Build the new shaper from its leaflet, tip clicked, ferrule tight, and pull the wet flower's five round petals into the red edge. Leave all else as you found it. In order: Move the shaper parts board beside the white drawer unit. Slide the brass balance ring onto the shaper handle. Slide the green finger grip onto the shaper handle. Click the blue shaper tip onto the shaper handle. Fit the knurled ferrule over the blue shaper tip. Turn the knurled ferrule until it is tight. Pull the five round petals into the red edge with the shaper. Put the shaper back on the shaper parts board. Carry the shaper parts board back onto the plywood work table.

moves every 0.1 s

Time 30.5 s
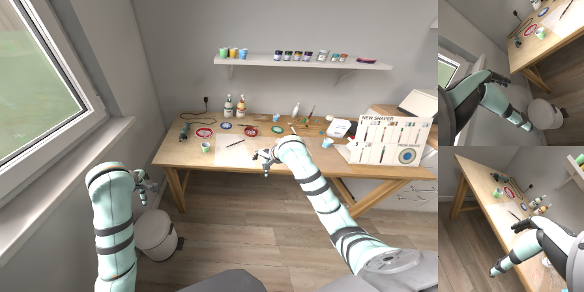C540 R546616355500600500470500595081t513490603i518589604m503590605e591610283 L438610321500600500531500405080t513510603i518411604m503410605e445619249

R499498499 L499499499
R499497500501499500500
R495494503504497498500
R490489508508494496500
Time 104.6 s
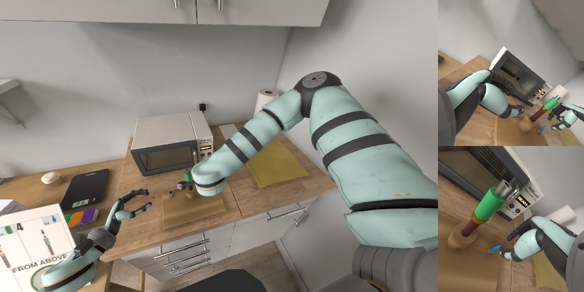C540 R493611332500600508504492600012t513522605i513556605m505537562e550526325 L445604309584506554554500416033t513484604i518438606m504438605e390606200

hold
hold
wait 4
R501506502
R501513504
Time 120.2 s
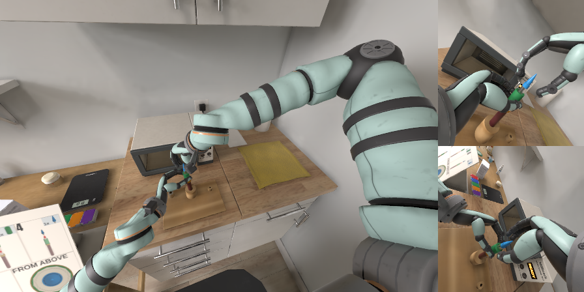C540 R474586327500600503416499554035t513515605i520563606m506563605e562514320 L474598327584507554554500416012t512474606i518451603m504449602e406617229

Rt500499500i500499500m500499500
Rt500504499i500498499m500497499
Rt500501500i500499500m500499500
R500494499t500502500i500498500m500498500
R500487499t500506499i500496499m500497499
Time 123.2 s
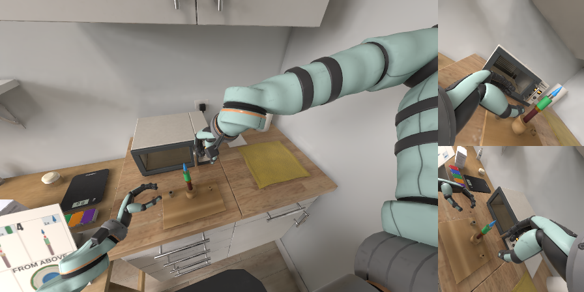C540 R492571324501600499432501573029t513518604i520560605m506560605e580505310 L450602313584507554554500416033t513484605i518438605m504438605e391608208

L481503487
L488502492500500500500
L494500496
L499499498m500499501
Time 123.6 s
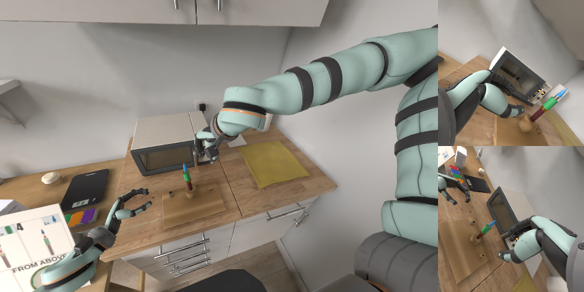C540 R492571324501600499432501573029t513518604i520560605m506560605e580505310 L445603310584507554554500416032t513484605i517438606m504439605e388605201

L501499499
hold
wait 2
R495499494
R489500487
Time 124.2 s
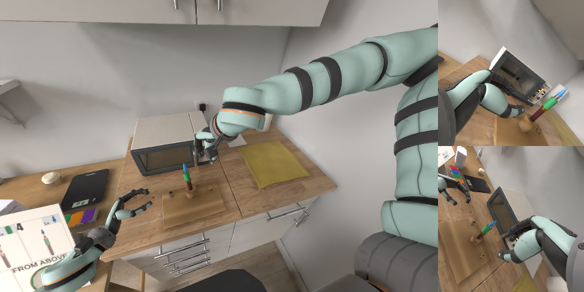C540 R491571323501600499432501573029t513518604i520560605m506560605e578505310 L445603310584507554554500416033t513484605i517438606m504438606e388605201

R484503482501502501500
R482509478501504501500e470493505
R483522475501508501500
R483533477502511501500
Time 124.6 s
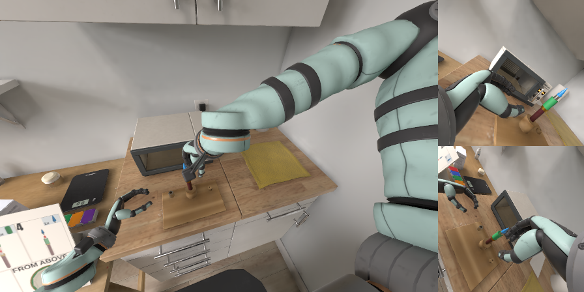C540 R485575316500600500435500576029t513518604i520560605m506560605e565503313 L445603310584507554554500416033t513484605i517438606m504438606e389605201

R478541490502510501500
R473544505501508502500
R470544514501506502500
R470543519501504501500
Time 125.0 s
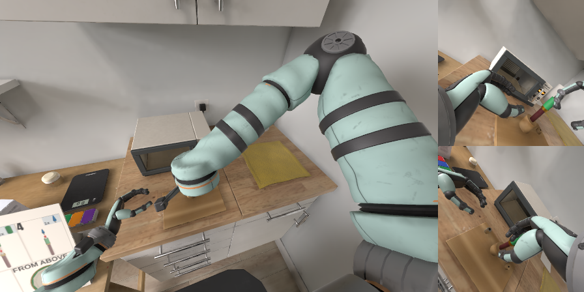C540 R472596315499600502448498585030t513518604i520560605m506560605e543513319 L445603310584507554554500416033t513484605i517438606m504438606e389605201

R472539519501504501500
R476533517501503501500
R481526514501502501500
R485520511501502501500
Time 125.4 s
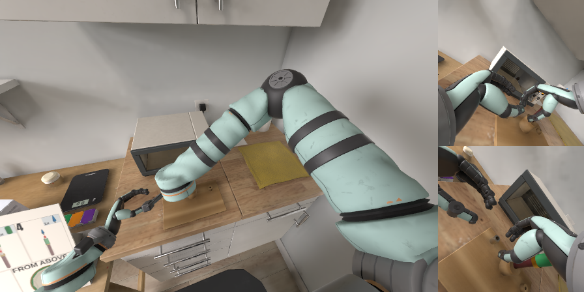C540 R461612322499600503452497588030t513518604i520560605m506560605e531526321 L445603309584507554554500416033t513484605i517438606m504438606e389605201

R490514508
R494509505
R498503503
R500500501
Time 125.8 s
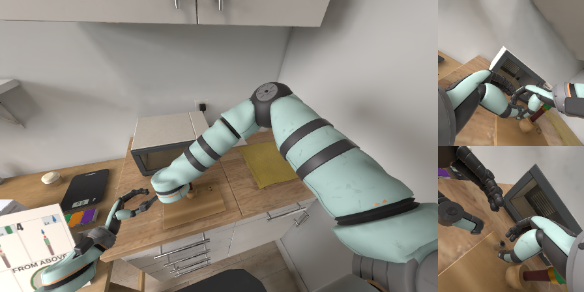C540 R457616324499600503453497588030t513518604i520560605m506560605e528531322 L445603309584507554554500416033t513484605i517438606m504438606e389605201

R501499500500501501500
hold
hold
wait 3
R502498500
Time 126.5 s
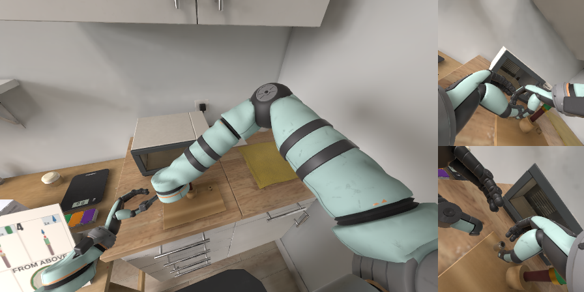C540 R457617324498600503454496589030t513518604i520560605m506560605e528531322 L445603309584507554554500416033t513484605i517438606m504438606e389605201

hold
R502498500
hold
hold
R500503502
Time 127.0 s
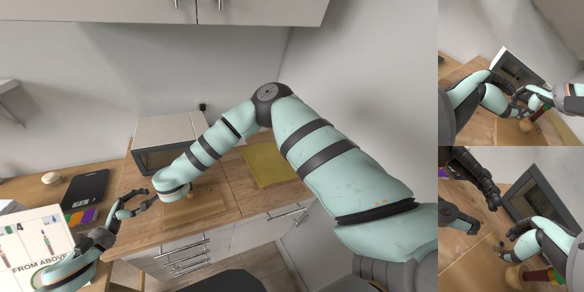C540 R457616325498600503454496589030t513518604i520560605m506560605e528531322 L445603309584507554554500416033t513484605i517438606m504438606e389605201

R499508504
R499511503500499500500
R499511502
R500510500
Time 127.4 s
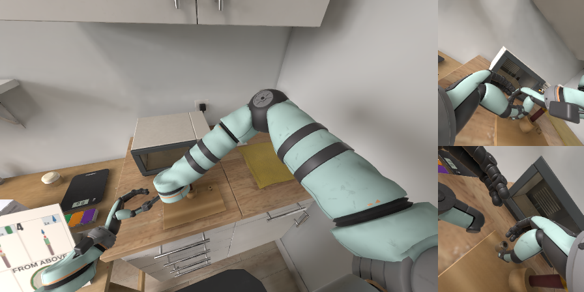C540 R456621326499600503453497588030t513518604i520560605m506560605e527535322 L445603309584507554554500416033t513484605i517438606m504438606e389605201

R501507499
R502503499
hold
hold
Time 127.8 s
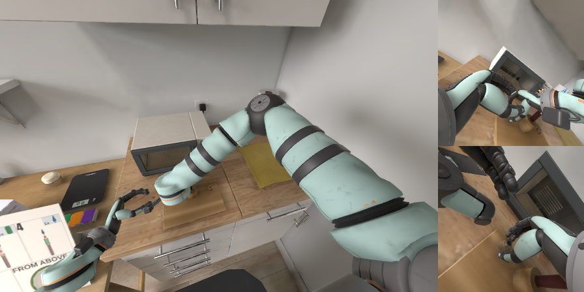C540 R456624326498600503453496588030t513518604i520560605m506560605e526537322 L445603309584507554554500416033t513484605i517438606m504438606e389605201

hold
Rt499504501i499497501m498497501
Rt500507500i499494499m498494498
Rt500508500
Rt501509499i500494499m499494498
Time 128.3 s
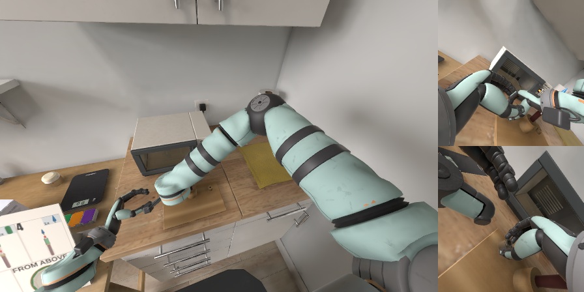C540 R456624326498600503453496588018t513525605i519555604m504555603e526537322 L445603309584507554554500416033t513484605i517438606m504438606e389605201

Rt501509499i500494499m500494498
Rt501509498i499494498m500495497
Rt501509498m500495497
Rt500509498m500495498
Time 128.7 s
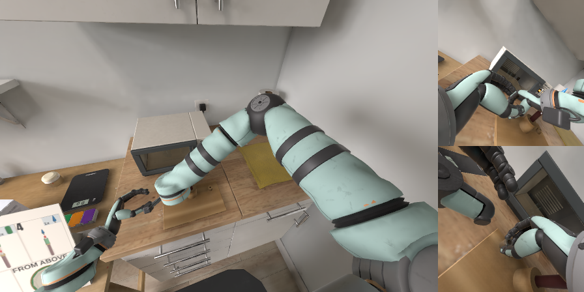C540 R456624326498600503453496588012t513527605i518553604m503550601e526537322 L445603309584507554554500416033t513484605i517438606m504438606e389605201

Rt499510498m500495497
Ri500495499
Rt499510497
Rm501496498
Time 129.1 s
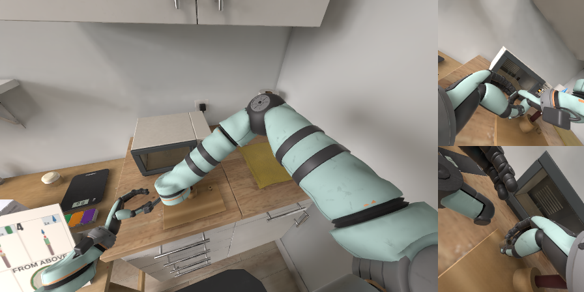C540 R456624326498600503453496588011t512527605i519553604m503550601e526537322 L445603309584507554554500416033t513484605i517438606m504438606e389605201

R501497500
R501491500
R501482499
R501474499
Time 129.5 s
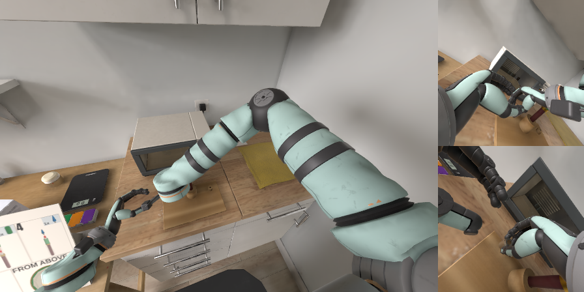C540 R456619326498600503453496588012t512527605i519553604m504550601e527534322 L445603309584507554554500416033t513484605i517438606m504438606e389605201

R501467499 L503499500
R501460499 L509500504
R501453499 L516502509
R502446500 L524504514
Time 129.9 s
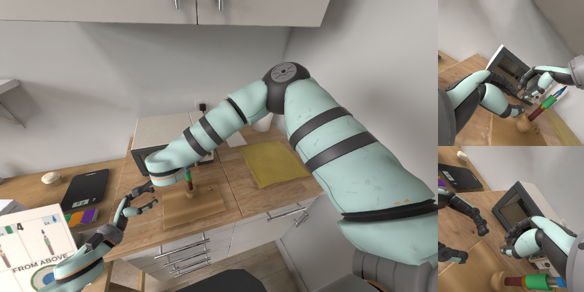C540 R456600326498600503453496588011t512527605i519553604m504550601e531522320 L450605313584507554554500416033t513484605i517438606m504438606e391608204

R503443499 L531506518
R508446499500495500500 L534507521e523518529
R514452500500489499500e533479496 L535507521e524516529
R524465500500480499500 L531505518e523514524
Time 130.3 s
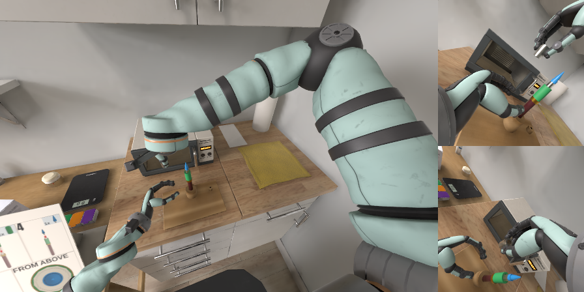C540 R460579326498600503443496582011t512527605i519553604m504550601e542509317 L464608322584507554554500416033t513484605i517438606m504438606e401616216

R532479500500474500500 L525504514e520511519
R533487501500474500500 L520502511e515507515
R528492501499477500500 L515501508e512504512
R517499500499485500500 L511500506e509503509
